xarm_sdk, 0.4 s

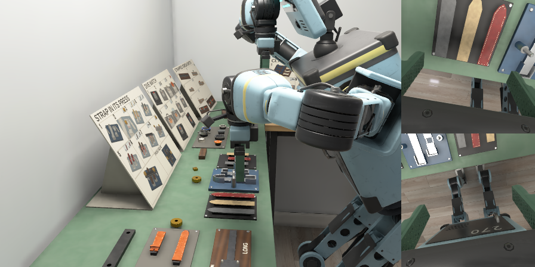R 297 -40 313, 0 0 -100, 0 -100 0, 110. L 372 259 122, -2 -6 -100, -2 -100 6, 110. Base. Camera 379 1186 500, 10 -95 -30, -100 -10 -2
right.set_servo_cartesian([296.8, -39.8, 313.0, -179.9, 0.0, -0.1])
right.set_gripper_position(850)
left.set_servo_cartesian([371.6, 259.4, 122.1, 176.6, 0.8, -1.0])
left.set_gripper_position(850)
base.move(0.0, 0.0, 0.0)

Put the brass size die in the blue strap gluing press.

right.set_servo_cartesian([296.6, -39.8, 313.1, -179.9, 0.0, -0.1])
left.set_servo_cartesian([370.5, 258.2, 123.1, 179.4, -0.1, -2.0])
